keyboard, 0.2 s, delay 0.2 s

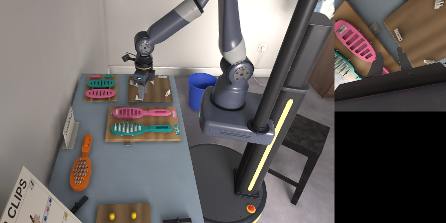R -53 650 906, 0 100 0, 23 0 97, 34. Base. Camera 717, 5 63 77, 100 -8 0

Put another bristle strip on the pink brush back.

> d38 f1 w29 e7
